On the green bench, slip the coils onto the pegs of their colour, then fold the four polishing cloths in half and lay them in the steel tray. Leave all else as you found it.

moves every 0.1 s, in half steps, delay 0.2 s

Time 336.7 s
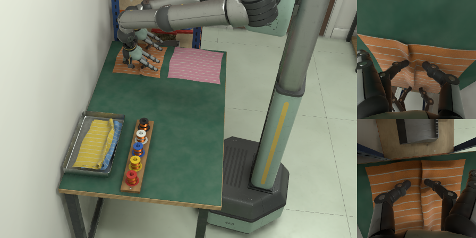C546 R465818689515595526598489486029t500478644i523602629m500524647r477603629e542738680 L461818650515595527402511514028t500522643i523401632m500476647r477398630e501712589

R496492500t500489502 L496492496
R496490500 L496492496
R494490500t500497500 L496494496t500506501
R494492500t500506499 L496494498t500501500
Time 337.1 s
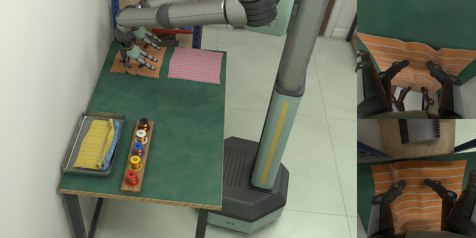C546 R463817689515595526598489486041t500466647i523602629m500524647r477603629e541737680 L458817650515595527402511514039t500533646i523401632m500476647r477398630e501712590

R494496500t500509498 L498494496t500497500
Rt500509498 L500494496t500493499
Rt500506499 Lt500491499e500500502
Lt500492498
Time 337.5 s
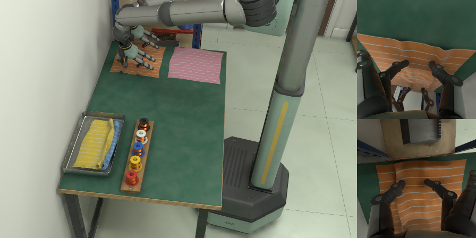C546 R461817690515595526598488486037t500470646i523602629m500524647r477603629e539734679 L456817650515595526402512514041t500535647i523401632m500476647r477398630e504712595

R504496498
hold
hold
Lt500499500
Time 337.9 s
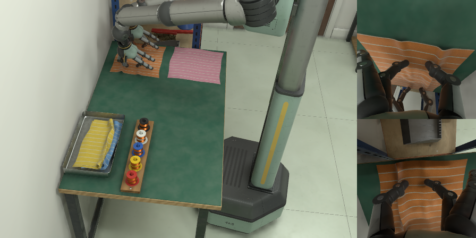C546 R461816689515595526598489486033t500474645i523602629m500524647r477603629e539735680 L456816650515595526402512514033t500527645i523401632m500476647r477398630e503711594

hold
R504498498
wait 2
R500500498 L504502496
R498504498 L500504496
R500506500 L502504498
R504506500 L504502498500500502500e502502502
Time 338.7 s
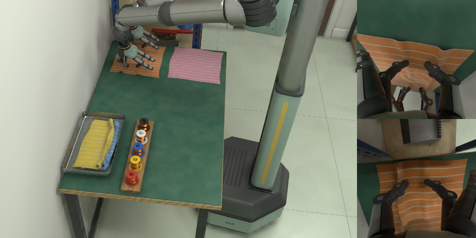C546 R461817689515595526598489486032t500474645i523602629m500524647r477603629e538733679 L456817650515595526402512514032t500526645i523401632m500476647r477398630e505713596

R504504500 L506504498e498502496
R506506498 L508508495e498504496
R508508497 L512508495500500498500e496502494
R510508499500500498500 L516506495t500504502e493500490
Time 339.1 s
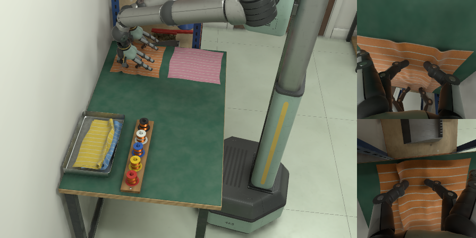C546 R461818689514595526598489486032t500475645i523602629m500524647r477603629e537732679 L455818650514595526402510514029t500523644i523401632m500476647r477398630e504712596

R514508499 L520506495e493500490
R518508499 L522508495t500504502e493502488
R522508499 L526508494
R524508498 L530508494
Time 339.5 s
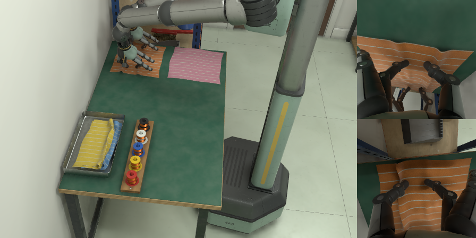C546 R461818689514595526598490486033t500473645i523602629m500524647r477603629e538734679 L456818650513596526401510514031t500525644i523401632m500476647r477398630e501711592

R526508498t500504500 L530508494500502494500
R526508498500500494500 L532510494t500498501
R526508500t500506499 L532510496t500495500
R524510500 L534510496t500492500
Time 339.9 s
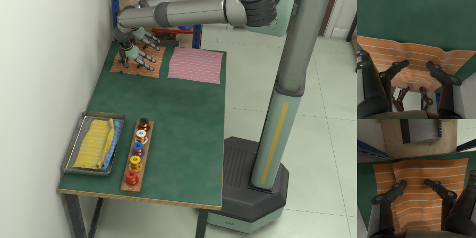C546 R464818689513596526599490486036t500471645i523602629m500524647r477603629e542738680 L457817650513596527401509514038t500532646i523401632m500476647r477398630e498709587

R524510500t500507499 L536512496t500489499
R526508500t500507499 L532510494t500488498
R526508500t500508499 L532510494t500487498
R522508501 L528510494t500487498
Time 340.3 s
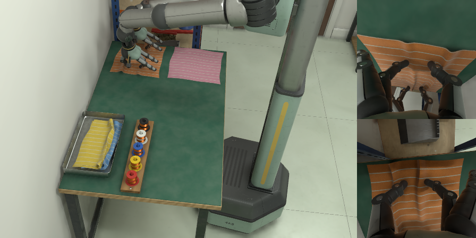C546 R466818689514595526598490486035t500472645i523602629m500524647r477603629e544740681 L460817650512596527401509514039t500534647i523401632m500476647r477398630e497709584

Lt500492498i500496497m500502499
L516508495m500499500
Lt500495499i500496496m500499500
Li500498498
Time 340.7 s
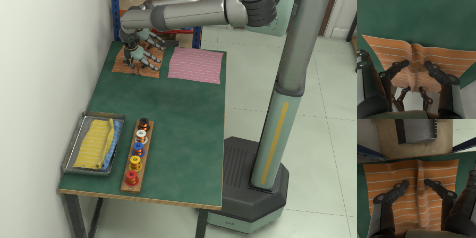C546 R469818688514595526598489486032t500475645i523602629m500524647r477603629e547743681 L463818649514595527402510514031t500526645i523400631m500477646r477398630e496709582

Li500499499
R510502501 L512502495
R510498501500500498500 L510498495498500498500
R506494500500500502500t500503500 L504494498500498500500
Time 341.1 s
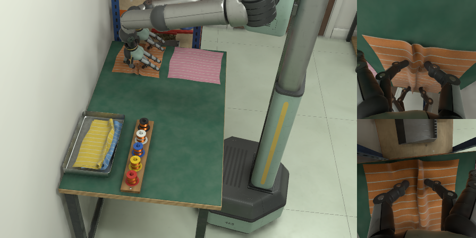C546 R469818689514595526598489486031t500475645i523602629m500524647r477603629e547743681 L463818649514595527402510514032t500526645i523397629m500476646r477398630e496709582

R502488500t500501500 L500490500500498502500
R502486500500498504500t500497500 L498486498500498504500t500501500
R500488500500498504500t500496500 L498486498500500504500t500503500
R500490500500498504500 L498488498500498506500
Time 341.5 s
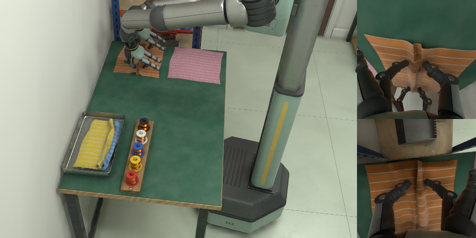C546 R469817689514596526598490486028t500479644i523602629m500524647r477603629e549744681 L463817649513596526401510514028t500522644i523397629m500476646r477398630e495708580

R500488498500498506500 L500490500500498506500t500503500
R502488498 L498490498
R502490500500500504500 L500490500502500504500
R500494500 L500494500
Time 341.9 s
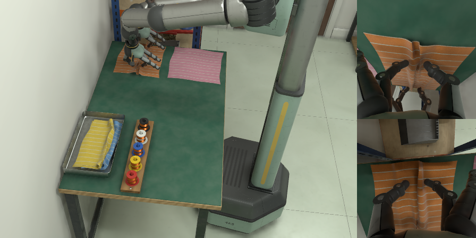C546 R469815689510596527599494488031t500475645i523602629m500524647r477603629e551745682 L462815649509596526401506512031t500525644i523397629m500476646r477398630e494706577

hold
L502498498
hold
hold
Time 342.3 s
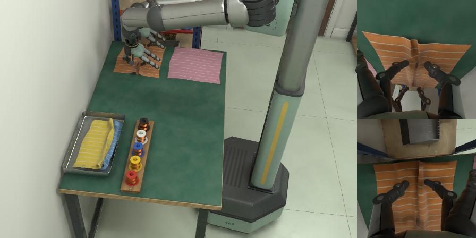C546 R468814689508596527599495488032t500475645i523602629m500524647r477603629e552746682 L462814649508596527401504512032t500526645i523397629m500476646r477398630e493706576

hold
hold
R500498500
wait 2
R504498498
hold
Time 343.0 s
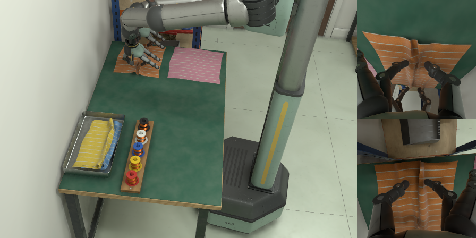C546 R468814689508596527599495488032t500475645i523602629m500524647r477603629e551746682 L462814649508596527401504512032t500526645i523397629m500476646r477398630e493706576

Rt500503500m500496500 Lt500497500m500503500
Rt500504500m500495500 Lt500496500m500504500
R500500500m500495500 L502500498m500504500
R500500500500500498500t500500501m500499499 L502502498500500498500t500496500m500504500
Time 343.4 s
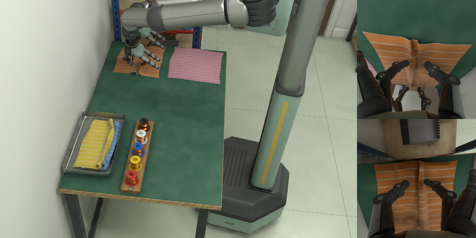C546 R468814689508596527599495488027t500477645i523602629m500522647r477603629e552746682 L462814649508596527401504512028t500524644i523397629m500478646r477398630e493706576

R500502498t500503499i500499501m500494498r500498502 L502502500t500498500i500501501m500503499
R502504498t500501500i500501500m500499500r500499500 L502502500t500494498i500504504m500509497r500501501
R502506498m500499500 L504504500t500499500i500501500m500501500r500499499
R504508500t500506499i500497503m500493498r500498502 L504506498t500497499i500501500m500504499r500500499
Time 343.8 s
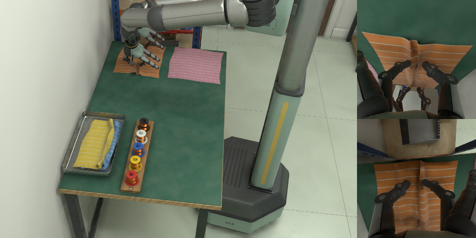C546 R468815689509596527599494488021t500479644i523602629m500517645r477602630e550745682 L462815650509596527401506512019t500520644i523398630m500483645r477398630e493706577

R504508500t500511496i500494505m500485494r500496503 L504508498500500498500t500501501i500498498m500497502r500499499
R502508500t500499500i500499500m500502501r500501499 L502508498t500499500i500498499m500502500
R502508500t500497501i500502498 L502508500t500494498i500502502m500509497r500500499
R502508498 L502508498t500501501i500500501m500498501r500496497
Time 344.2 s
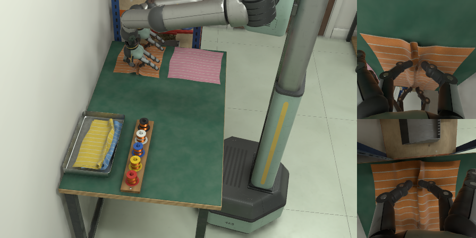C546 R468817689509596527599494488006t500485643i523599632m500509643r477599632e550745682 L462817649510596527401507513017t500519644i523397629m500484646r477400632e494708579

R502506498 L504506500
Rt500499501 Lr500497498
Rm500503502 Lr500497497
L502498498i500499499
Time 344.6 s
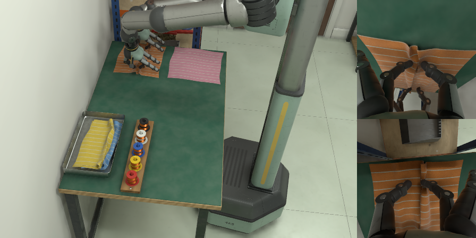C546 R468818689509596527599494488018t500480644i523603629m500516646r477602629e549744682 L462818650510596527401506512017t500518644i523398630m500483647r477399631e495709580

Rm500503501
Rm500504501
Li500498498
L500498498t500502501
Rm500504502
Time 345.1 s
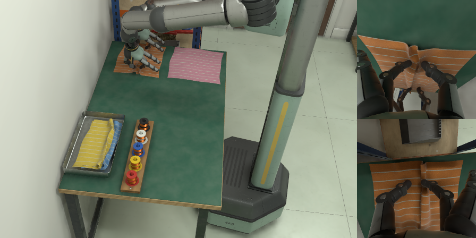C546 R468818689509596527599494488019t500480645i523603629m500517646r477602629e549744682 L462818650510596527401506512018t500519645i523399631m500482647r477397629e495709580

hold
hold
R504494500t500497500m500508502 Lt500497500i500498498m500504500
R506488500t500493500m500513501 Lt500495500m500505500
R506486500500500502500t500490500m500517500 Lt500495500m500506500
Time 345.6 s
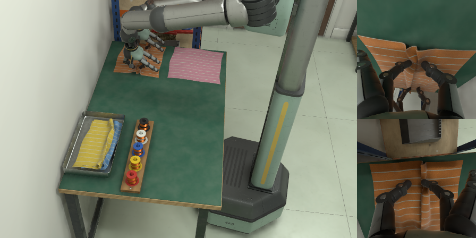C546 R468818689509596527599494488020t500480645i523603629m500517646r477602629e549744682 L462818649510596527401506512019t500519645i523399631m500482647r477397629e495709580

R504484498500500504500t500488500m500515499 Lt500495500m500506500
R504488498500498504500t500489500m500507499 Lt500494500m500506500
R504494500500498504500t500493500m500501500 Lt500494500m500506500
R504496500500500504500m500499500 Lt500494500m500506500
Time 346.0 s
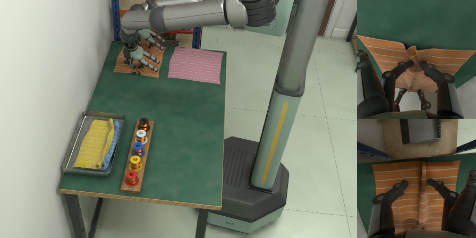C546 R468815689507596527599496488047t500470645i523603629m500535647r477602629e552746683 L461818649510596527401506512008t500515645i523400631m500489647r477397629e495709580

R504496500500500504500m500499500 Lt500494500m500506500
Lt500494499m500507499
R502496498502498502500 Lt500493499
R502496498 Lt500496498m500506497
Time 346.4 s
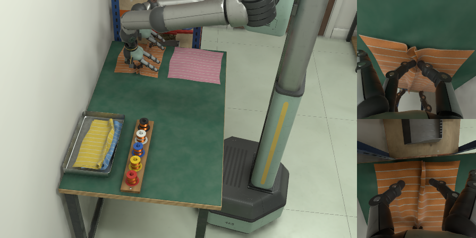C546 R469815689504596527599499489052t500465645i523603629m500535647r477602629e554747683 L461818649510596527401506512000t500510646i523400631m500493648r477397629e495709580

R504498500500500504500 Lt500491496i500499499m500513494r500503502
R504498500 Lt500487494i500502502m500521490r500506505
Lt500484492i500506505m500525487r500506505
R502496498500498502500 Li500507506r500506505
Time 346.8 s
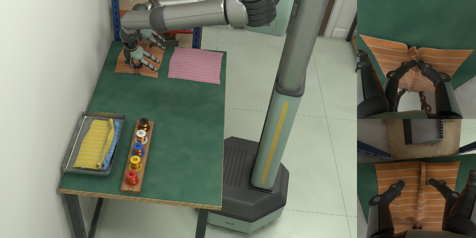C546 R469815689502596528599501489052t500465645i523603629m500535647r477602629e555748684 L461818649510596527401506512000t500510646i523400632m500493648r477399630e495709580

Li500507505m500524487r500506505
R504498500500500502500 Li500506504r500507505
Li500505503r500507504
R504498500500500502500 Li500506503r500507504
